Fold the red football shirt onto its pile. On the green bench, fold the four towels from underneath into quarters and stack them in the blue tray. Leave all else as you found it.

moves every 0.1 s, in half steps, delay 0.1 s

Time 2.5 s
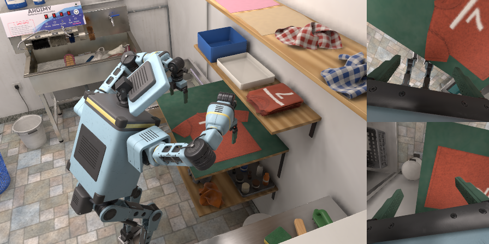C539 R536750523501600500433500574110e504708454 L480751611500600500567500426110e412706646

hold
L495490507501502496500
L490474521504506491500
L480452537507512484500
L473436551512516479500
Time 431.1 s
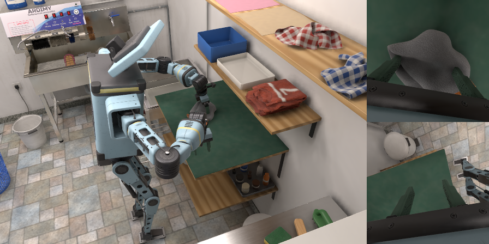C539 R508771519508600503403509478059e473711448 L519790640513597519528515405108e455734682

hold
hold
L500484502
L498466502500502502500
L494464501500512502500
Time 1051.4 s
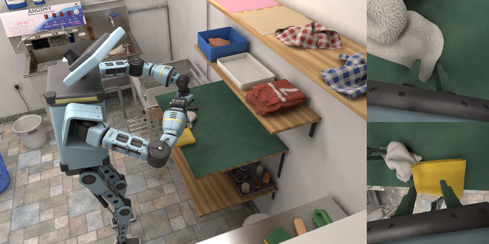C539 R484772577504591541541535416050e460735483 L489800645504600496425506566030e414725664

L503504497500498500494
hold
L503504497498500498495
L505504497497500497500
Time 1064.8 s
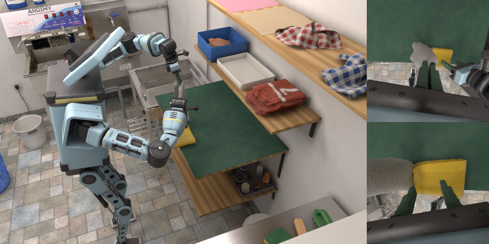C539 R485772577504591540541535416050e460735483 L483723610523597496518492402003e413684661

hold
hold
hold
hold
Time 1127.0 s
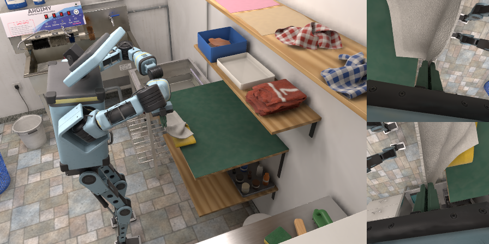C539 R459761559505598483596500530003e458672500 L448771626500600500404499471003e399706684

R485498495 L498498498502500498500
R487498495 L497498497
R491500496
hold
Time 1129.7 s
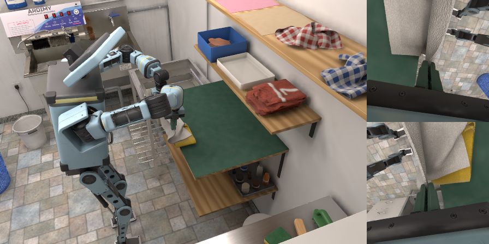C539 R471775569489598486595515529003e463687508 L449782633488599496405488471003e399712684

R521516510499500506500 L510514506499500506500
R521514510499502506500 L510514506499500504500
R521516510500502508500 L510514506497500505500
R521514510501500506500 L510514506497500507500
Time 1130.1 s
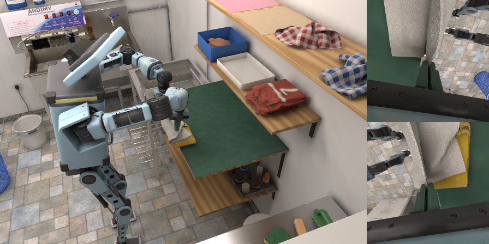C539 R475779571484598485594520528003e464693511 L451785635484599495406483471003e400714683

R519514510501500506500 L512514506497500507500
R521514510500500508500 L511514504499500506500
R520516508500500508500 L509514504499500506500
R518512508501500506500 L509512504499500506500
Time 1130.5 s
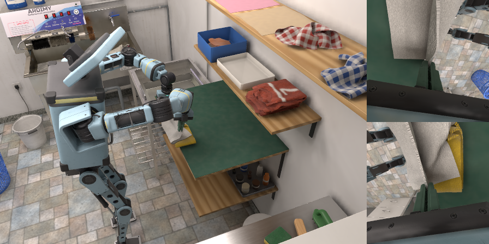C539 R479782573478597486593525528003e464698514 L454788636480598494407479471003e402716681

R516510507501502506500 L509510504499500504500
R516510507502502508500 L509508504499500504500
R515510505502502508500 L509510504497500505500
R516508507503502505500 L511510504497500505500
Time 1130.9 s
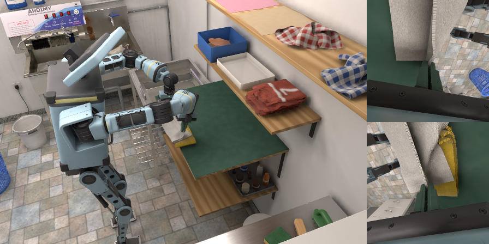C539 R483784574473595487591530528003e464703518 L456791637476597493407475472003e404718678

R516508507503500505500 L511510504499500504500
R518508506502500508500 L509510504499500504500
R515510505502502508500 L507508505499500504500
R509506504 L505506503
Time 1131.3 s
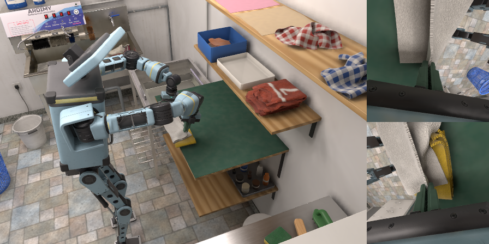C539 R487786576468594489590534528003e464708521 L458793637473596491408472472003e406719676

L502502500
hold
hold
L500500500
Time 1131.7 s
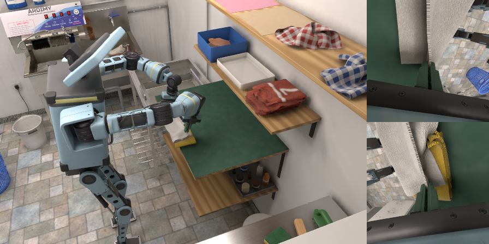C539 R487787576467594490590534527003e463710522 L458793637473596491408471472003e407720675

hold
R502500500 L504500501
R505502503 L509500502
R507506505 L511500502
R507508505500500500511 L511502502500500502500
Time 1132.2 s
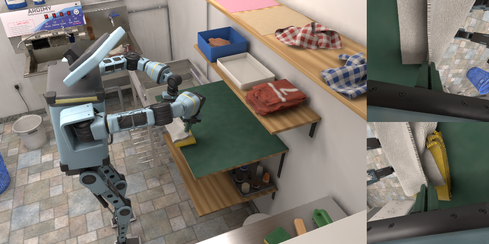C539 R488787576467594490590534527003e463710523 L459793638473596491408471472003e407720675

L509502502
R496500499500500500512
R490498500
R486502503
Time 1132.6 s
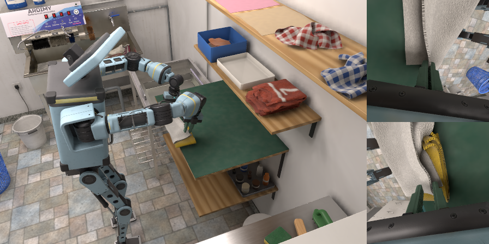C539 R488788577467594490590534527023e463711524 L461794638472596492409471472003e409720673

R489512507
R494520512
R496522511
R497520507500500500503
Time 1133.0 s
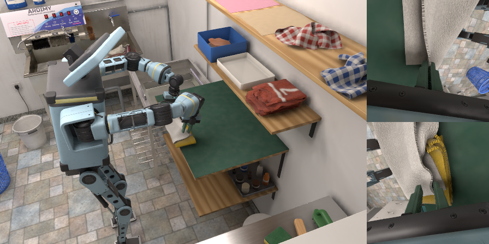C539 R486790578467594490590534527023e462712524 L461793638472596492409471472003e409720673

R498516502
R500512500
R500506500500500500497
R500502500
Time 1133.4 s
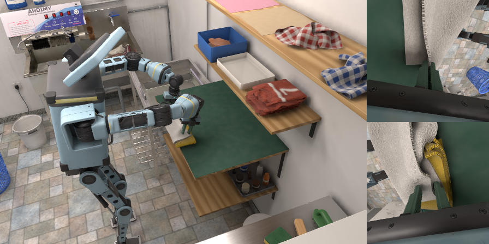C539 R486793579467594490590534527026e462714526 L461793638472596492409471472003e409720673

hold
hold
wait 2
R500502500500500500503
hold
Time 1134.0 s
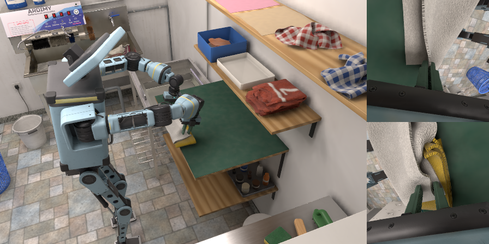C539 R486794579467594490590534527025e462714526 L461794638472596492409471472003e409720673

R501502496500500500497
R505502493
R506502490
R506502488
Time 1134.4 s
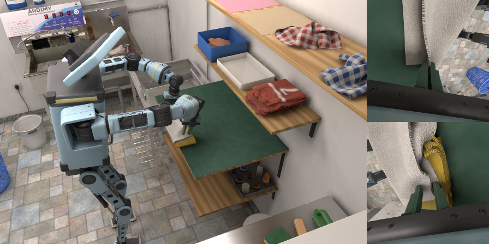C539 R486794578467594490590534527023e462715525 L461794638472596492409471472003e409720673

R505500487
R507500486
R507500486500500500503
R507502486
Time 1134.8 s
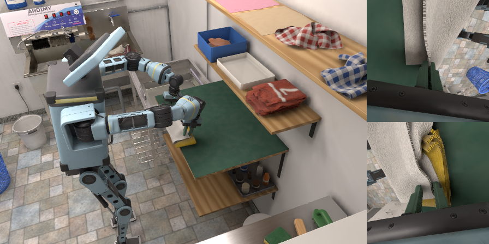C539 R488794576467594490590534527023e463714523 L461793638472596492409471472003e409720673

R508502488
R506502488
R504500491e500494498
R504500491e500494500
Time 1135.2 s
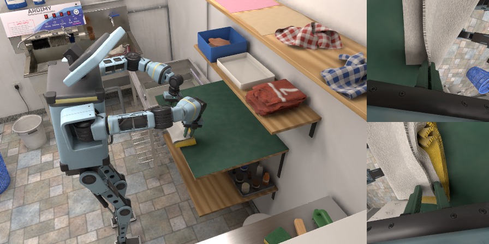C539 R489794573467594490590534527026e463714521 L461794638472596492409471472003e409720673

Re500498500
hold
hold
L500498500
R500498500 L500498500500500500511
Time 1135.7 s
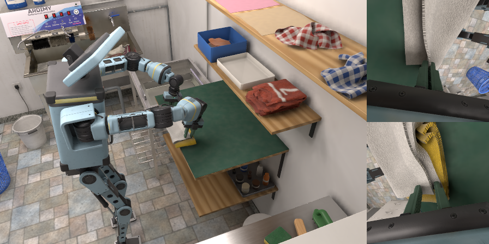C539 R489794572467594490590534527026e463713521 L461794638472596492409471472003e408720673

R502486500 L504498501501500496500
R502474500 L509498502502500491519
R501462494501502496500 L511498504502500489500
R499456488502506491504 L513498503504500489515
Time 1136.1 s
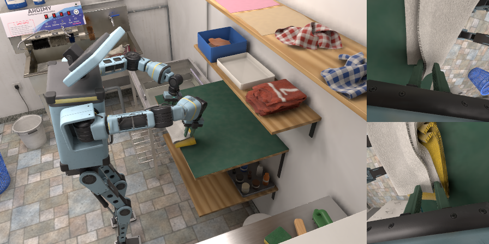C539 R490791572467594490590534527026e463712521 L462793638475597492408474472028e408720674

R498456482503512487500 L515496505503500487500
R495460479502514483503 L515498503503500487500
R494462475502514481500 L509500502
R494464475504514481503 L502496502502500498500
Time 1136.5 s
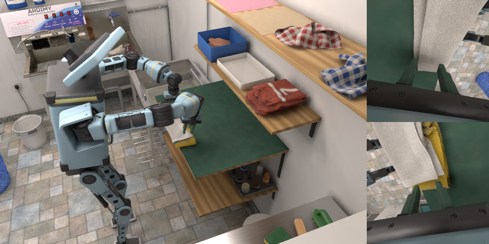C539 R489782569476597494595524521033e465701510 L465793639484599495406483471043e407719675

R494464473504516481500 L505482503
R494464473504516481503e492448455 L509466502500502500503e504476501
R494466473504514481500e488448458 L504462501500512498500
R491468471504514483500 L500468498499524496503
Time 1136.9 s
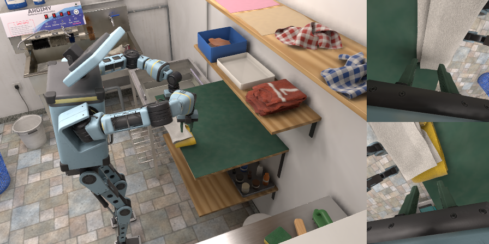C539 R488774563491600498599509510039e464690499 L466789640485599495405484471046e407716675

R488472472508518488500 L497472497499532494500
R481478471511520493500 L497476495498534492503
R479482472513518495500 L495478495499534494500
R477482472514518497500 L495478495499534494504
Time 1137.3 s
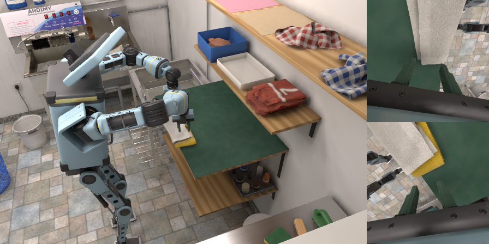C539 R485768557501600504600499498039e461682488 L466783639489599497401488493052e406713677

R477484470514520497500e484498436 L495478495499534494500
R477486470514520497500e483510432 L495478495498534492503
R477484470514520497500e479508435 L495478495500534492500
R477482472513520495500e476502440 L497478495501534494500
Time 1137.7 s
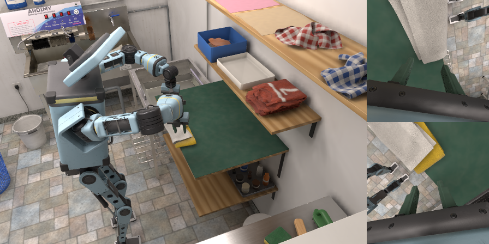C539 R480765551506599514598497483039e457682474 L465778638493600498402493518059e404711679

R480490476512516497500e479502453 L495486495499526496500
R486494483508510498500 L498490498497518497500
R494494493 L500492500500510498500
R498500498500502500500
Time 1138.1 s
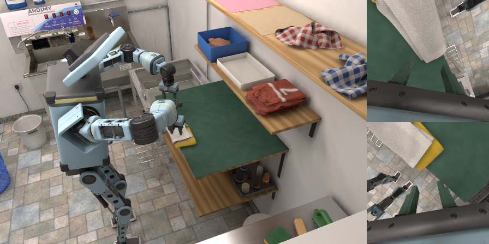C539 R476762545511597522596496471039e453682463 L464774637497600499407498538059e403709681

hold
hold
R502502508500506502503 L500504498500506500500
R504504516501512506505 L500506498500512500503
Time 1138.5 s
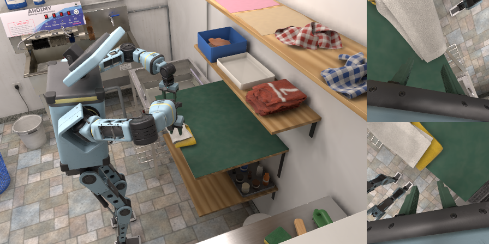C539 R476762545511597522595496470039e452682463 L464774637497600499408497539059e403709681

R504508526502518508500 L500512498500518500500
R506510534500524508503 L499514496500522498500
R506512538500528510500 L499514494500524498500
R506512538500528510503 L499514496500526498500
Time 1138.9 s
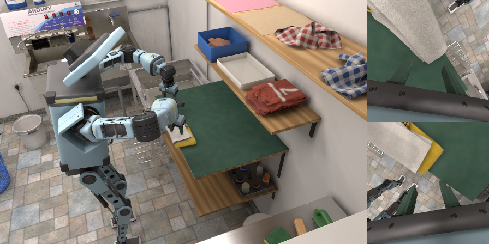C539 R477763550509597521591500457047e455682469 L464776636497600500414498550062e403710680

R506512536502528510500 L499514494500526500500
R506512536502528510503 L499514494500526500500e503500497
R506512536500528510500 L501514496500526498500
R506512536500526510503 L501512496500526498500
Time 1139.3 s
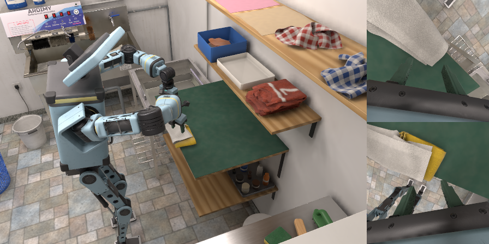C539 R478766558506598520579507439053e459683478 L463779635498600500425498566062e403711680

R504514536500526510500 L499514496500526500500
R506516536500528510500e510504543 L499514494500524500500
R506520534500528510500 L499514494500524498500
R505520532500528510504 L499514494500526498503
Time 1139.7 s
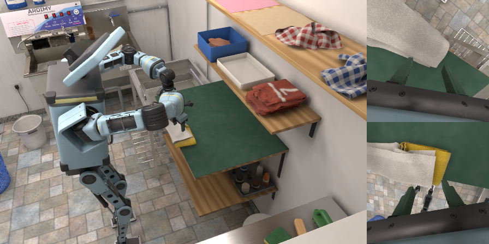C539 R479769566502598518564513424056e461685487 L463782634498600500439499579062e404712679

R505522532498528511500 L499514496500526498500
R505522532498526511500 L501514496500526498500
R505522532498526509500 L499514496500524500500
R505522530498526509504 L499514496500524500500
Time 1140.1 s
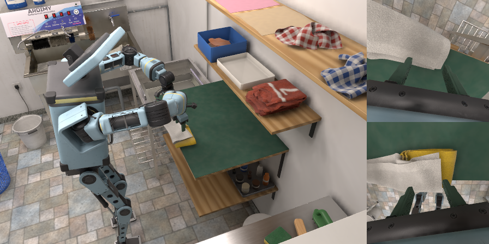C539 R480774573498598517546516413060e463688496 L463785633500600500456500590065e404714679

R504518526500522508500 L499510496500520498500
R502512518499516506500 L502508498500514498500
R500504510 L500504498500508500500
R500502502500502500500
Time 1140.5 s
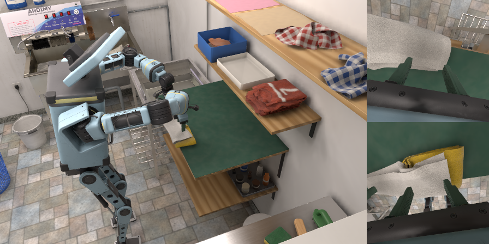C539 R481778578495598517530517406064e464691502 L463787632500600500470500595065e404715679

hold
R500500500
hold
R500504500 L500504500
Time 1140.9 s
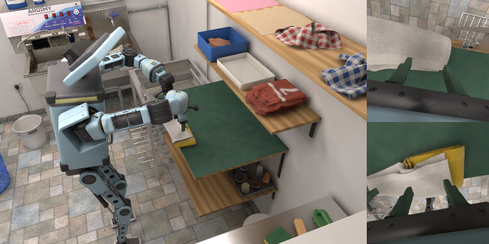C539 R481778579495598517529517406064e464691503 L463788632500600500471500596065e404715679

R500512500 L496508501500500500497
R498520502 L494514501
R497522503 L492516502e497500503
R497522503 L490516502
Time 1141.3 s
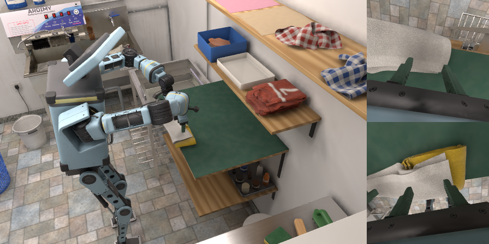C539 R481781579495598517529518406064e465693503 L462790632500600500471500596062e404716679

R497524503 L490516502500500500496
R497526503 L490520500
R498524502 L492518500
R498522500 L494516501
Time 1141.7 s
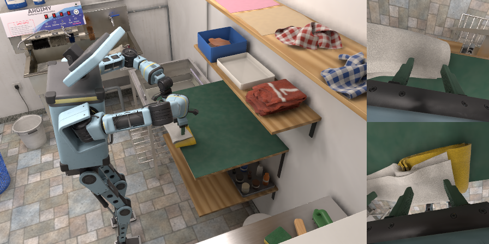C539 R480786580495598517529517406064e465695505 L460794633500600500471500596058e403717680

R498524500 L494518501
R498526502 L494520501
R500524502 L496520501
R500520500 L500516500
